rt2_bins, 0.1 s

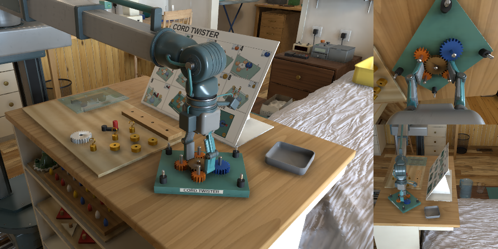R 955 71 41, 0 0 -100, 99 -12 0, 56. Base. Camera 1342 -390 430, -61 66 -44, 73 69 2

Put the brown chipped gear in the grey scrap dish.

0 128 128 127 128 128 128 106 128 128 128
